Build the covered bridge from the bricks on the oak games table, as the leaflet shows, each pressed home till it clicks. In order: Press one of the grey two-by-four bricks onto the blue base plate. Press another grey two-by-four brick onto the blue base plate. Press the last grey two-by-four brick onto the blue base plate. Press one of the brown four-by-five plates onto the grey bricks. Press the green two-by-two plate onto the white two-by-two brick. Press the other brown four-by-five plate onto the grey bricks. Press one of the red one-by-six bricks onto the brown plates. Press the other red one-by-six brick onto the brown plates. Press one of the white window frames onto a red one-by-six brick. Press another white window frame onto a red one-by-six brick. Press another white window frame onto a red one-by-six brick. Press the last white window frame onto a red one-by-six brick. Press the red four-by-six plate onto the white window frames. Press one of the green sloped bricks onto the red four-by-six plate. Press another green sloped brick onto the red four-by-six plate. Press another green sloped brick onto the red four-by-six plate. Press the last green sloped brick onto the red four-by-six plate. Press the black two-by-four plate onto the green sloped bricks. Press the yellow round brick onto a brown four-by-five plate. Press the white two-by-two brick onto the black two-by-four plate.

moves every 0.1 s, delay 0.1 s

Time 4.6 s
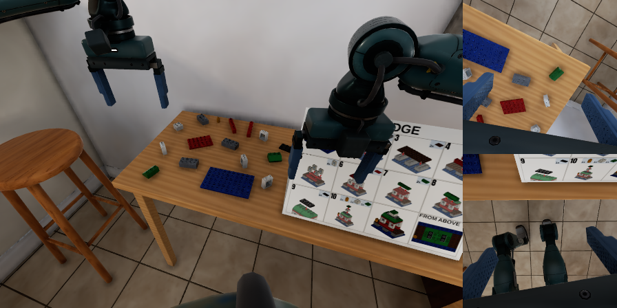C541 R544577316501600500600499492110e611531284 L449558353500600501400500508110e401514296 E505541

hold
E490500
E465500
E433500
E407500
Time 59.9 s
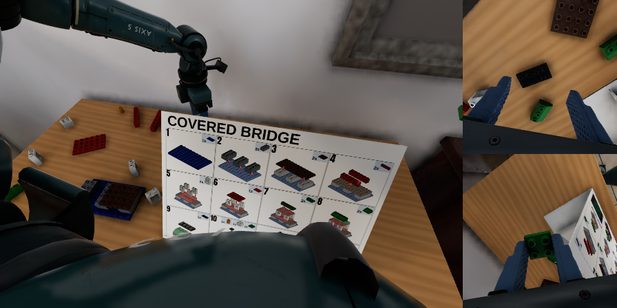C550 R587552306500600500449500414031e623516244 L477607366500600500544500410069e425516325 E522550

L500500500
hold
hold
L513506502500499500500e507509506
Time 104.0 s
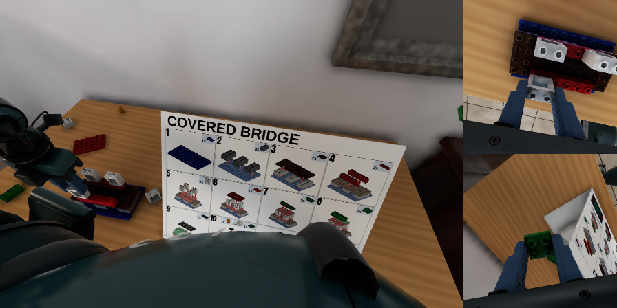C550 R587553307500600500449500414031e623517244 L409611311500600501599500483031e373548245 E522550

L500500500
L501502500
L500504500
L500506500
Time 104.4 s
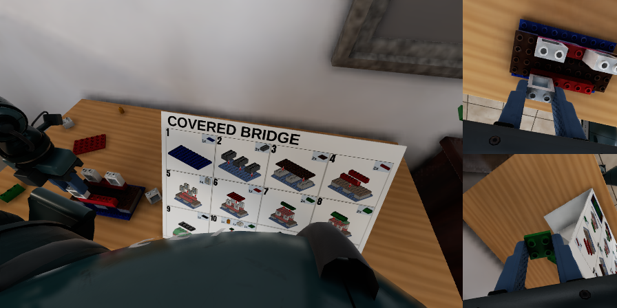C550 R587552307500600500449500414031e623517244 L409611311500600501599500483031e373548245 E522550

L500509500
L500510500
hold
L500508500e500504500
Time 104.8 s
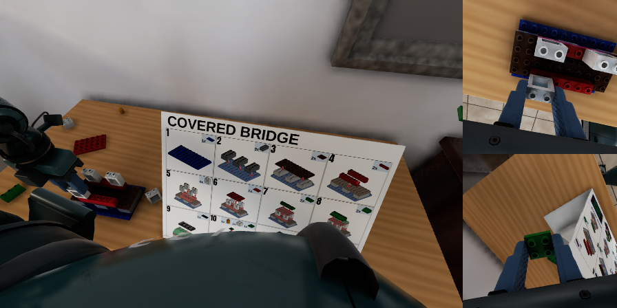C550 R587553307500600500449500414031e623517244 L409611311500600502599500483031e372548246 E522550

L500506500
hold
hold
hold
L500502500
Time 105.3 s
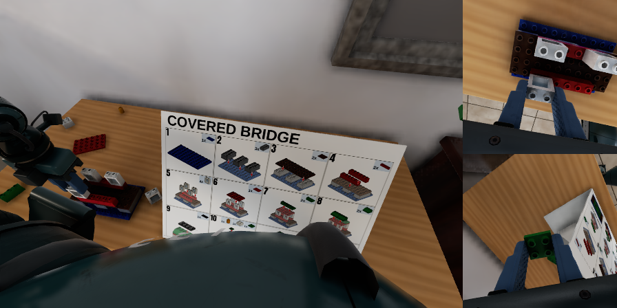C550 R587552307500600500449500414031e623516244 L409611311500600501599500483031e373548245 E522550

L500500500
L500499501
L501500501
L500502500
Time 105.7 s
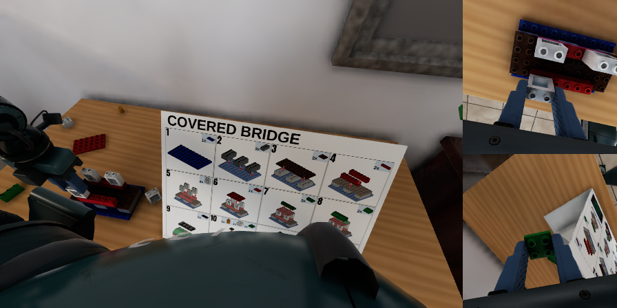C550 R587552306500600500449500414031e623516244 L409611311500600501599500483031e373548245 E522550

L500504500
L500506500
L500508499
hold
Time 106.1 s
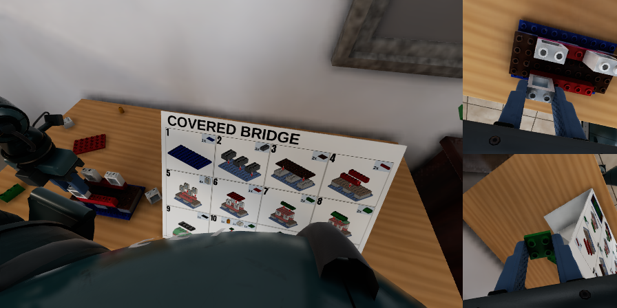C550 R587552307500600500449500414031e623516244 L409612311500600501599500483031e373548246 E522550

hold
L499504499
L499502499
hold
hold
L500500500500500500500
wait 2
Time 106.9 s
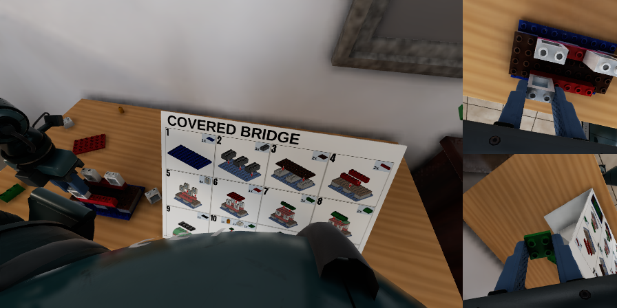C550 R587552306500600500449500414031e623516244 L409612311500600502599500483031e373548245 E522550

hold
L500500500500500500510
L500500500500500500507
hold
L500492500500499500500
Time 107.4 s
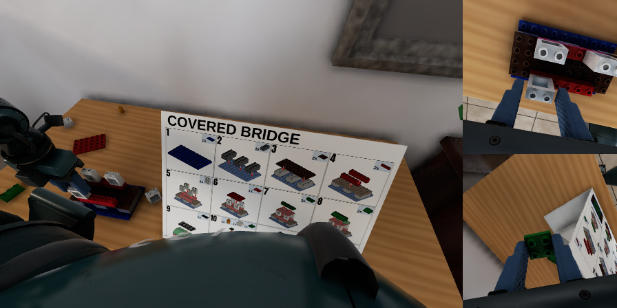C550 R587552306500600500449500414031e623516244 L409612311500600501599500483040e373548245 E522550

L502481500499498500506
L519478502498489499500
L542481505497478498500e498500538
L560489507495470498500e498497557
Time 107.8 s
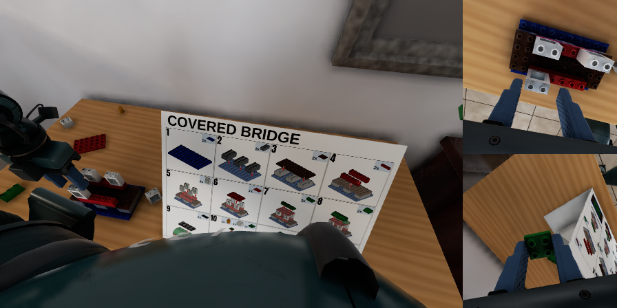C550 R587552307500600500449500414031e623516244 L412606311501600500599499490044e372547247 E522550

L568497507494467498500e505490573
L567510506494465499500
L560523505494466499500
L540529504495474499500
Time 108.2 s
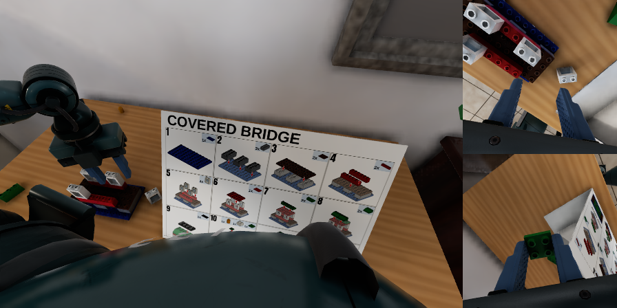C550 R587552306500600500449500414031e623516244 L438604314504600494594498534044e374544275 E522550

L518527502497485499500
L504517501499493499500
L500507499
L499502500
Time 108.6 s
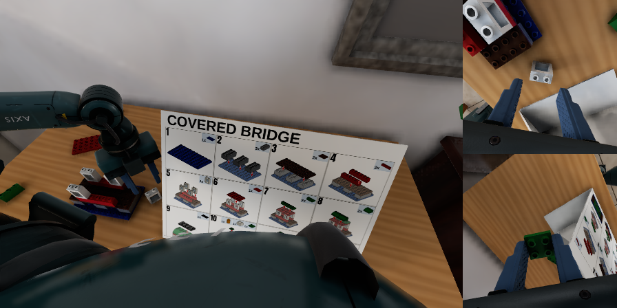C550 R587552306500600500449500414031e623516244 L449614315507599490582500557044e379542289 E522550

hold
hold
hold
L500512501500498500500
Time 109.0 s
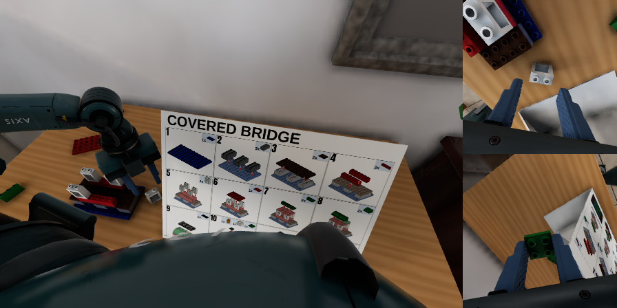C550 R587552306500600500449500414031e623516244 L449615315507599491582499558044e379542289 E522550

L500523501500497500500
L500525500500497500500
L500519500500499500460
L500510500500500500460
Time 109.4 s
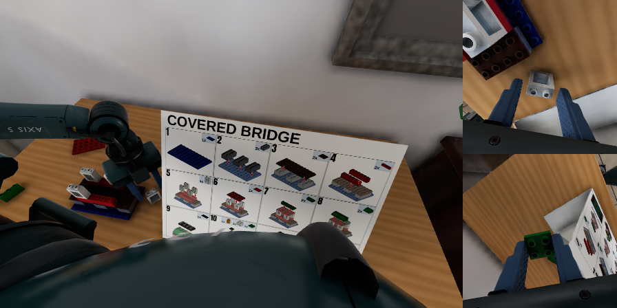C550 R587552306500600500449500414031e623516244 L449623316508599491580499560044e380543291 E522550

L500503500500500500460
L500500500
L500498500501501500500
L499488500501507500500
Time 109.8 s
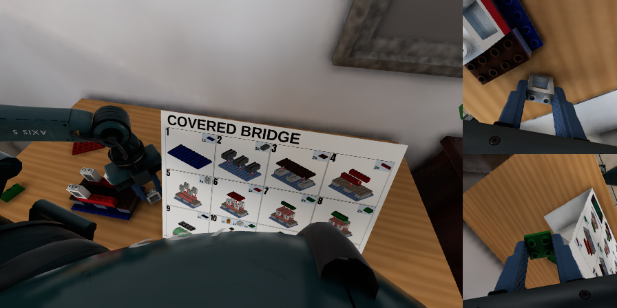C550 R587552306500600500449500414031e623516244 L449624316508599491580500560031e381543292 E522550

L495475499501514500500
L484468496500523500500
L473467492500531501500
L462473489500535501500e485505455
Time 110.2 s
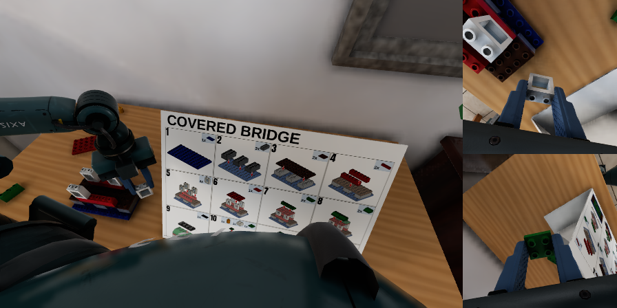C550 R587552306500600500449500414031e623516244 L444614314505599490592499538031e378542287 E522550

L457481487500535501500e486509450
L461490488499531500500e490509455
L468497490499526500500
L481504495499515501500
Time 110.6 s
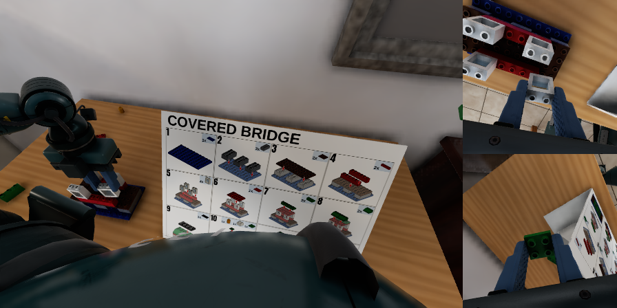C550 R587552306500600500449500414031e623516244 L428607310500599489600499492031e373545267 E522550

L493507498
L499506500500501500500
hold
hold
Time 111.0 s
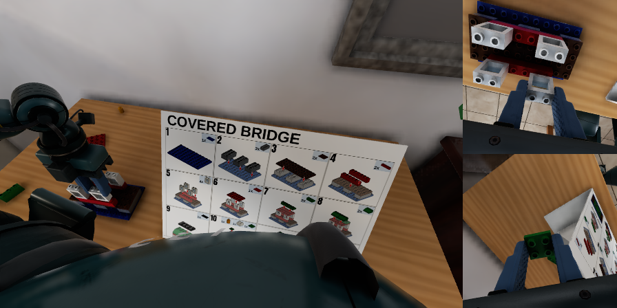C550 R587552306500600500449500414031e623516244 L425609308498599489599500483031e372545263 E522550

hold
L501502500
L501504500
L501506500
L500506500
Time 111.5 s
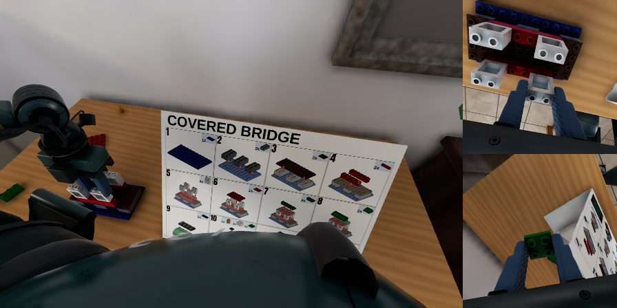C550 R587552306500600500449500414031e623516244 L425610308498599489599500483031e372545263 E522550

L500507500
L500509500
hold
hold
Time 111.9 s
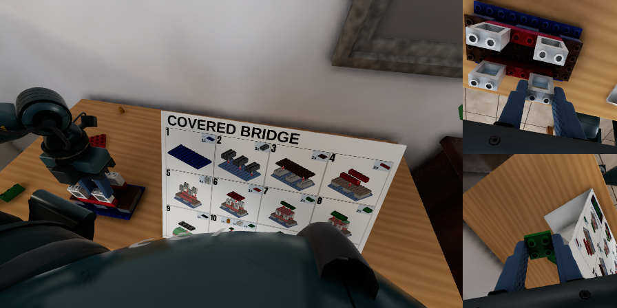C550 R587552307500600500449500414031e623516244 L425611309498599489599500483031e372545264 E522550

L499507500
L499506500
L500505500
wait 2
L500502500
L500500500
L500499501
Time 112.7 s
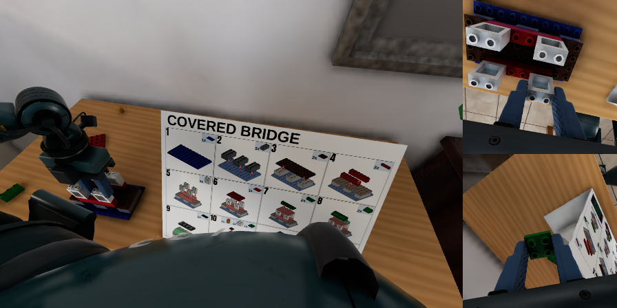C550 R587552306500600500449500414031e623516244 L425611308498599489599500483031e372545263 E522550

hold
L500501501
L500504501
L500506500
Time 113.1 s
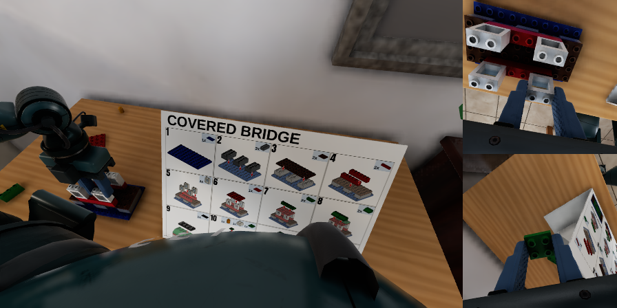C550 R587552307500600500449500414031e623516244 L425611309498599489599500483031e372545264 E522550

L500507500
hold
hold
L499503500500500500500
L499501500
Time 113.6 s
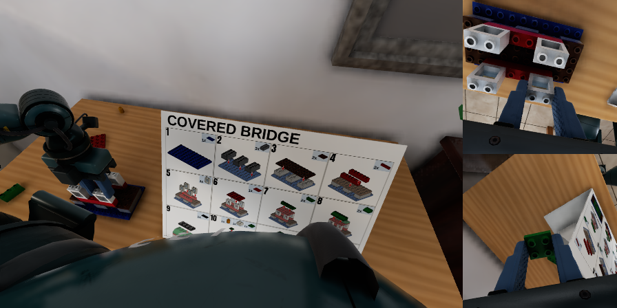C550 R587552307500600500449500414031e623516244 L425612309498599489599500483031e372544264 E522550

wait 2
L500501499500500500510
L500501499500500500507
hold
L500500500
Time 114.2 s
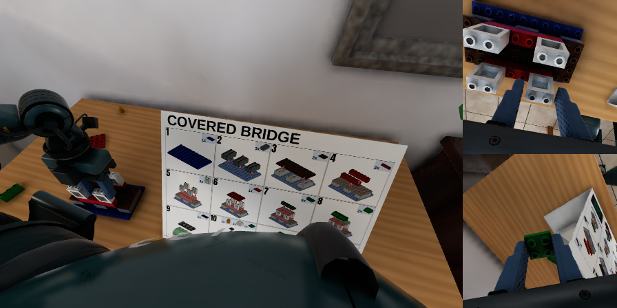C550 R587552306500600500449500414031e623516244 L425612309498599489599500483040e372544264 E522550

L500498500
L500490500
L499480502500502500532e499505495
L492472512501508499500
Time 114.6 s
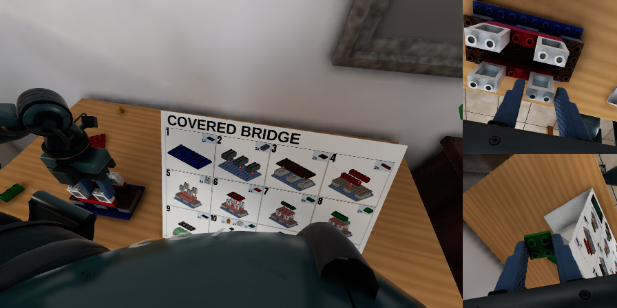C550 R587552306500600500449500414031e623516244 L425610309498599489599500483038e372544263 E522550

L483471524502515498500
L472483537502520498500
L464499547502523498500
L461509552502524498500e503497520
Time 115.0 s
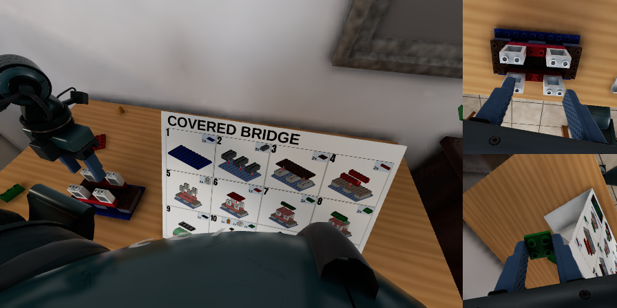C550 R587552307500600500449500414031e623516244 L418600318499600492594498465064e372546264 E522550

L461512552502524498500e504499523
L460513553503525498500
L460514553503525499500
L460516553503524499500
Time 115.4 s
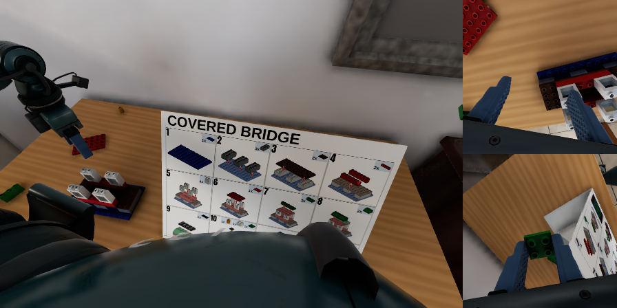C550 R587552306500600500449500414031e623516244 L402604339500600494576496435070e374544273 E522550

L461519551503524499500
L466527544504523500500
L473534535504521500500
L484532520502515500500
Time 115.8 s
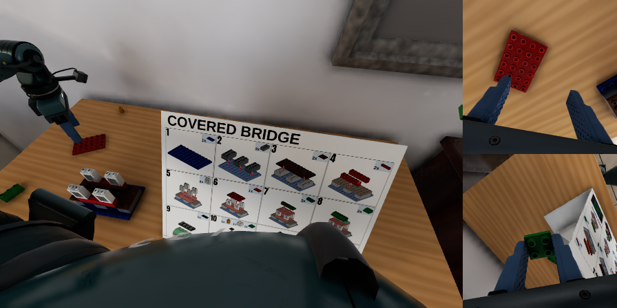C550 R587552306500600500449500414031e623516244 L386612360500600498550498413070e378542287 E522550

L493526508501509501500
L499515502
hold
L500501500501500500500
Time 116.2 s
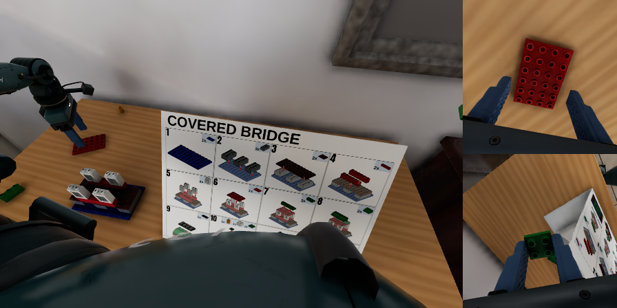C550 R587552306500600500449500414031e623516244 L382623365500600500536500407070e382542294 E522550

hold
hold
L502508500500501500500
L503515500
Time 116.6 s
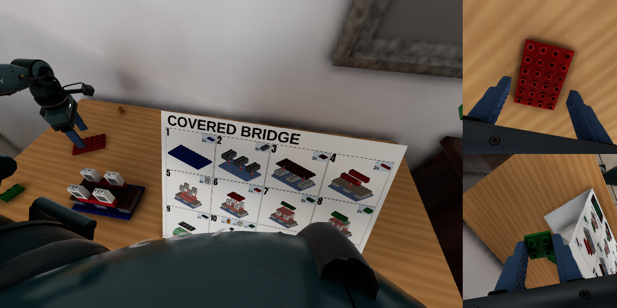C550 R587552306500600500449500414031e623516244 L382623365500600501536501407070e382542294 E522550

L502516500500501500500
L501512500501500500460
L500507499500500500460
L500502500500500500460
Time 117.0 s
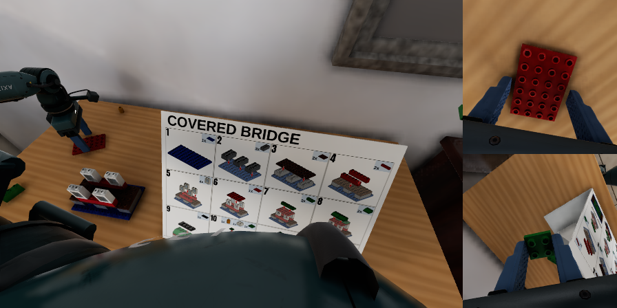C550 R587552306500600500449500414031e623516244 L383629365500600501535501406064e383543296 E522550

L500500500500500500460
L500498500500501500490
L501484499500503500490
L503468496500505500490
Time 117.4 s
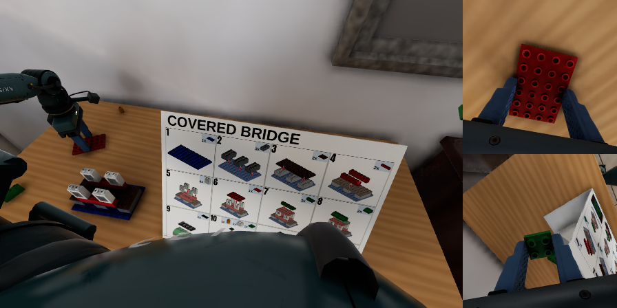C550 R587552306500600500449500414031e623516244 L383629365500600501534501406056e383543296 E522550

L511455484500509500500
L521453471500512500500
L530461458500514500500e484504457
L536473449499514500500e486509456
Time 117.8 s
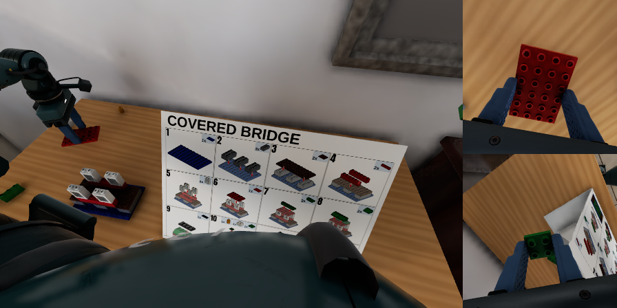C550 R587552306500600500449500414031e623516244 L388613359500600502523502403056e377542285 E522550

L539482444499514500500e490511460
L540485443499514500500e493508463
L540487444499514499500e496507467
L540489444498514499500e497505470
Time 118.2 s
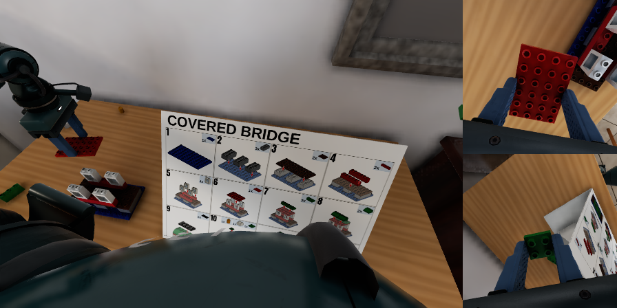C550 R587552306500600500449500414031e623516244 L403603337499600502503502400056e373545267 E522550

L534496452498512499500e499505477
L526505463499510499500
L515510479499506499500
L506510492
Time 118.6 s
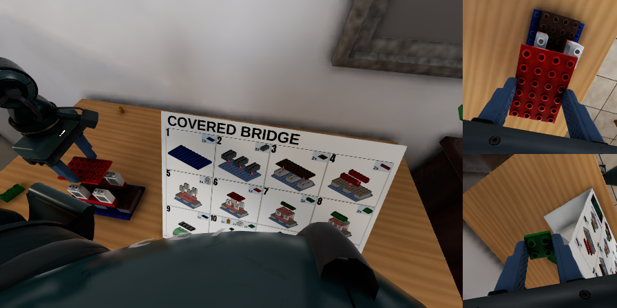C550 R587552307500600500449500414031e623516244 L417601318500600501485501401056e372548257 E522550

L501506499
hold
hold
hold
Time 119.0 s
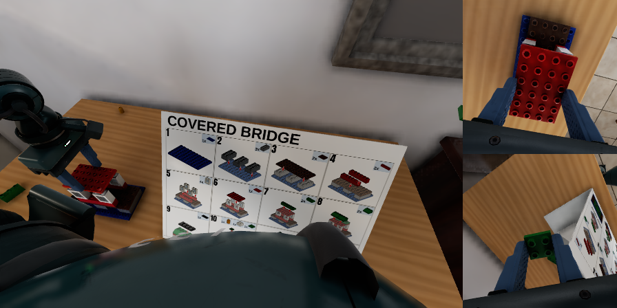C550 R587552306500600500449500414031e623516244 L418604316500600500483500401056e372547256 E522550

L500502501
L499504501
L499506500
L500507500
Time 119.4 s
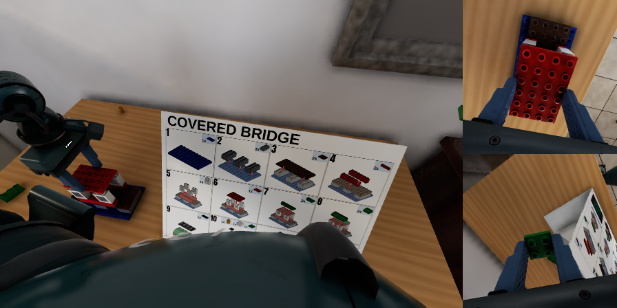C550 R587552306500600500449500414031e623516244 L418605316500600500484500401056e372547256 E522550

L500512500
L500517500
L500517500500500499500
hold
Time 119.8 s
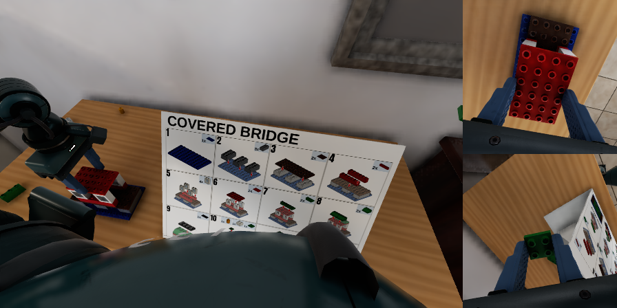C550 R587553307500600500449500414031e623517244 L418608317500600501483501401057e371547257 E522550

L500507500
L500501500
L500500500
hold
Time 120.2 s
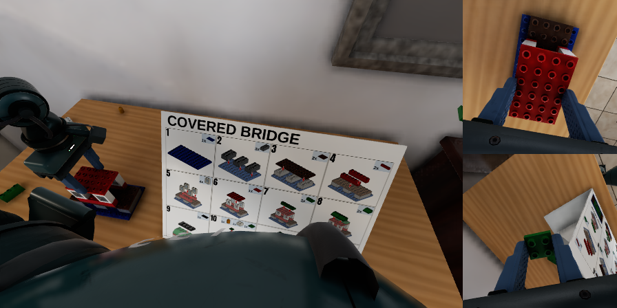C550 R587553306500600500449500414031e623516244 L418607316500600501484501401057e372546256 E522550

hold
hold
L500500500500500500510
L500500500500500500507
hold
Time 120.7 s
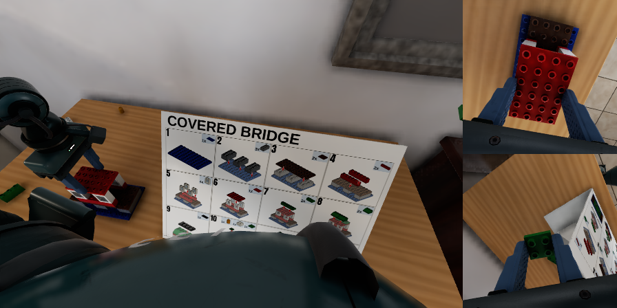C550 R587552306500600500449500414031e623516244 L418608316500600501484501401056e372546256 E522550

hold
L500498500
L500490500e500504498
L502481503500499500460e500505502
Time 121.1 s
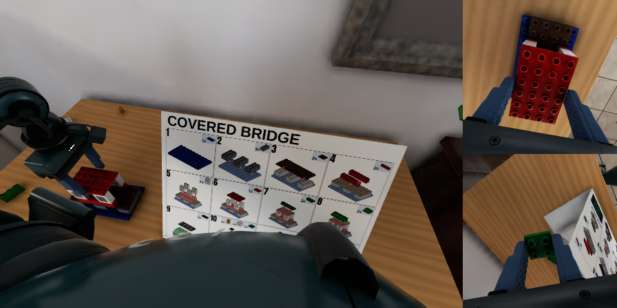C550 R587552306500600500449500414031e623516244 L418607316500600501484501401063e372546256 E522550

L510479518500498500460
L519483535500497500467
L526491549500496500500
L530498556500495500500
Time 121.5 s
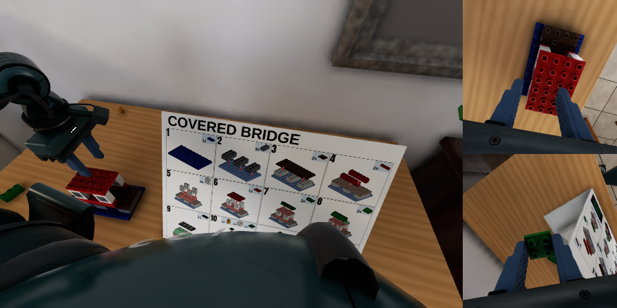C550 R587552307500600500449500414031e623516244 L422600323500600501486501401037e373546266 E522550

L532502559500495500500
L534504558500496500500
L540504551500496500500
L548504541501495500500e539488552
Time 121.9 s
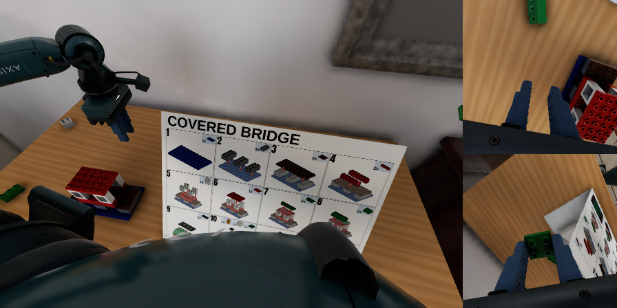C550 R587553306500600500449500414031e623516244 L435600347500600500493500400022e382540294 E522550

L559504524501495500500e540490546
L564504507501495500500e539492538
L565505492500495500500e538496532
L566504486500496500500
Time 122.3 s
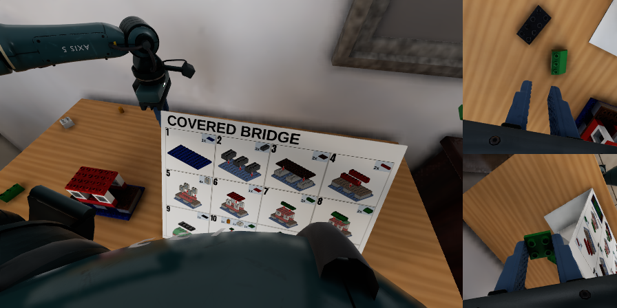C550 R587552306500600500449500414031e623516244 L458601358500600500500500400022e398536314 E522550

L564504484500496500500
L564504484500495499500
L565504484500495499500
L566504483500495500500e554499519
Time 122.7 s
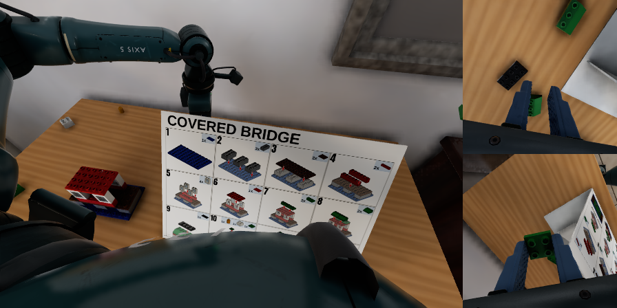C550 R587552306500600500449500414031e623516244 L486602352500600500507500400022e417535326 E522550

L565504484500495500500e557499515
L565505484500496500500e558500510
L562508484500496499500
L556511486501496500500
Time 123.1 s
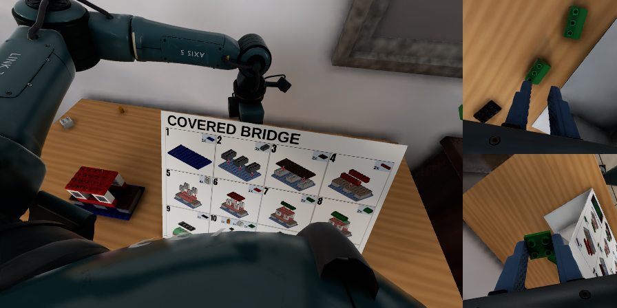C550 R587552306500600500449500414031e623516244 L513604345500600499513499401022e441535333 E522550

L537514491501497500500
L518516496
L504511499500499499500
L500504500
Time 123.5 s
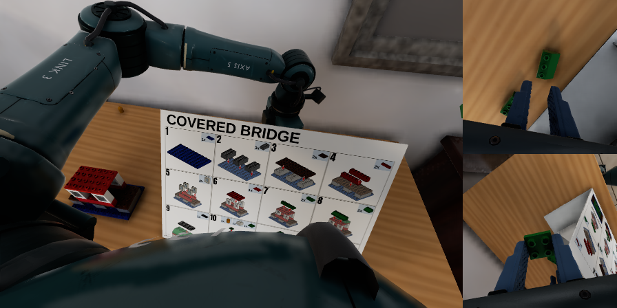C550 R587552307500600500449500414031e623516244 L530609341499600500518500402022e457538333 E522550

hold
hold
Le502495500
Le506483499
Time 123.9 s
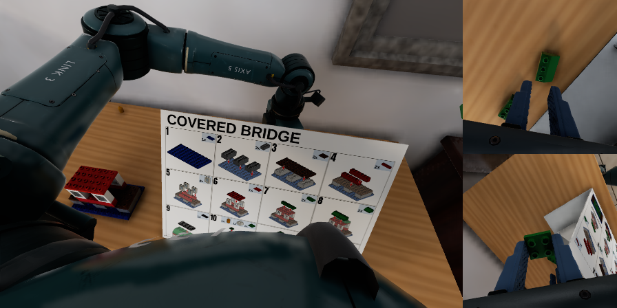C550 R587552306500600500449500414031e623516244 L530610341500600500518500402022e457539333 E522550

Le509472497
Le511468495
Le512471494
L500500500e513471492
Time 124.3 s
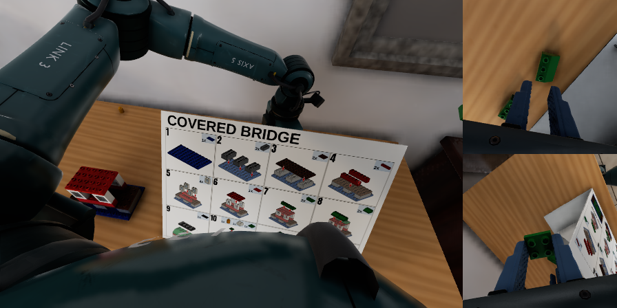C550 R587552306500600500449500414031e623517244 L530611341500600500518500402022e460530332 E522550

Le515473491
Le514477491
hold
Le504494497
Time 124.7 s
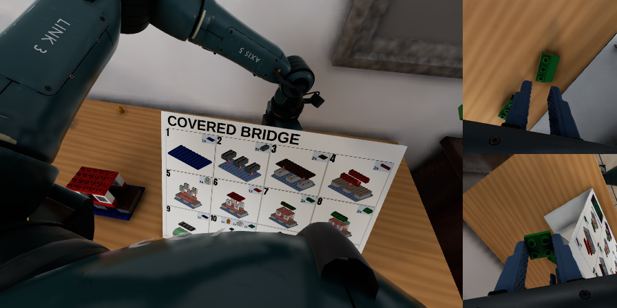C550 R587552307500600500449500414031e623516244 L530611341500600500518500402022e466519328 E522550

hold
L500499501
hold
L500503499
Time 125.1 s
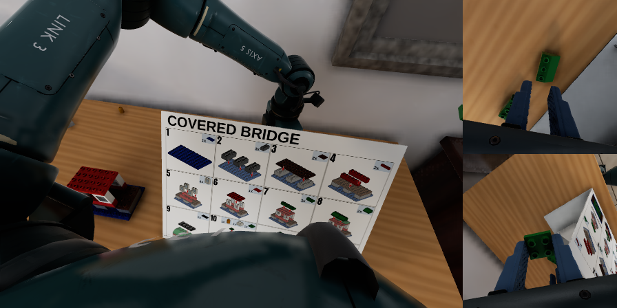C550 R587552306500600500449500414031e623516244 L530611341500600500518500402022e467517327 E522550

L500512497500501500500e498512504
L499521496e497522507
L499527498e496529508
L500528499e501525505
